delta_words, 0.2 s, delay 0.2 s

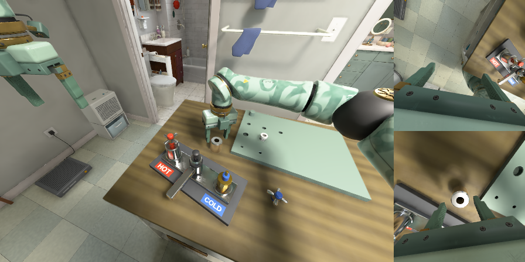R 78 369 357, 1 100 -1, 97 -1 25, 64. L -339 168 284, 0 100 0, 100 0 -8, 110. Base. Camera 441, 0 69 73, 100 0 0

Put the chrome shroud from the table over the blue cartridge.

R right 3 down 31 away 3 tipaway 1 cw 1 L right 0 B500500500
